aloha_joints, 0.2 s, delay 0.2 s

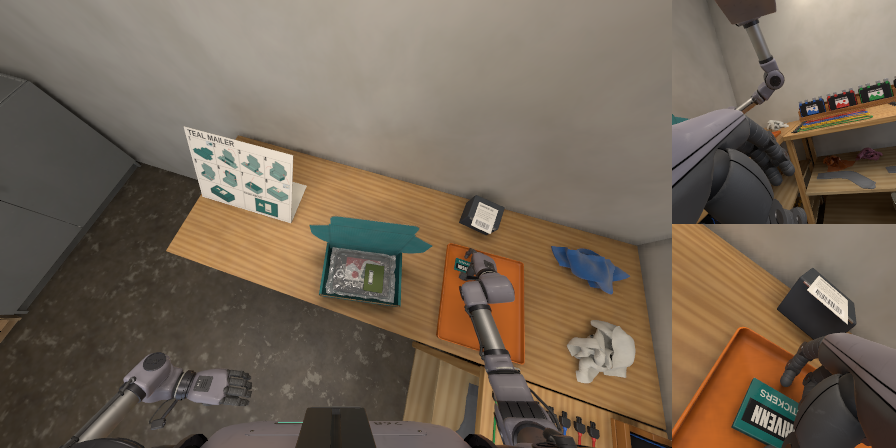R joints -15 27 83 5 -35 38, 379 -505 813, 2 -1 -100, 90 -44 2, 37, tips 15 10 115, 24 82 116, 5 43 74, -11 40 66, -27 37 59. L joints -55 51 106 120 -74 -108, -18 273 909, -34 -56 -76, -17 83 -53, 30, tips 15 -24 124, 23 -70 125, 5 -69 125, -13 -69 122, -33 -71 109. Torso joints 598. Base. Head 0 69. Camera 216 0 1686, 36 0 -93, 0 -100 0
[-0.956, 0.882, 1.847, 2.092, -1.296, -1.885, 0.32, 0.015, -0.024, 0.124, 0.023, -0.070, 0.125, 0.005, -0.069, 0.125, -0.013, -0.069, 0.122, -0.033, -0.071, 0.109, -0.255, 0.479, 1.443, 0.080, -0.617, 0.663, 0.39, 0.015, 0.010, 0.115, 0.024, 0.082, 0.116, 0.005, 0.043, 0.074, -0.011, 0.040, 0.066, -0.027, 0.037, 0.059, 0.598, 0.000, 0.000, 0.000, 0.000, 1.200]

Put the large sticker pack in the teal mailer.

[-0.957, 0.884, 1.847, 2.094, -1.295, -1.886, 0.32, 0.015, -0.024, 0.124, 0.022, -0.070, 0.125, 0.005, -0.069, 0.125, -0.013, -0.069, 0.122, -0.033, -0.071, 0.109, -0.246, 0.470, 1.421, 0.075, -0.603, 0.657, 0.39, 0.015, 0.011, 0.115, 0.024, 0.083, 0.116, 0.005, 0.043, 0.074, -0.012, 0.040, 0.066, -0.027, 0.037, 0.060, 0.598, 0.000, 0.000, 0.000, -0.001, 1.200]
